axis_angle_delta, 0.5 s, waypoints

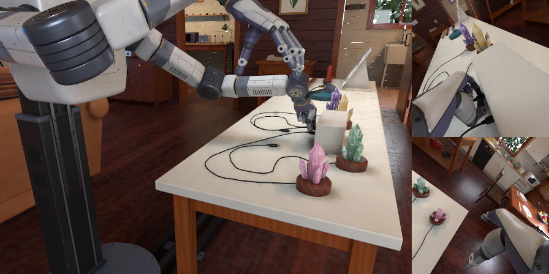R 609 -30 319, 0 0 -100, 100 0 0, 96, tips 15 -12 123, 21 106 124, 4 106 125, -13 107 122, -28 104 102. L 649 525 32, 18 0 -98, -1 -100 -1, 0, tips 17 -35 106, 19 -56 108, 6 -45 63, -10 -43 56, -22 -42 51. Base. Camera 773 -647 396, -42 85 -33, 90 44 -1

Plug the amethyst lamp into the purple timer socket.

right position: 0.1 0.0 -0.1; rotation: 0.31 0.95 -0.08 0.1
left position: 1.4 -0.5 0.0; rotation: -0.22 -0.49 -0.85 0.2; gripper: 0.0; thumb: 0.4 -2.1 -1.3; index: 0.5 2.1 -1.5; middle: 0.0 0.0 0.1; ring: 0.0 0.0 0.0; little: 0.0 0.0 0.0
base: 0.0 0.0 0.0
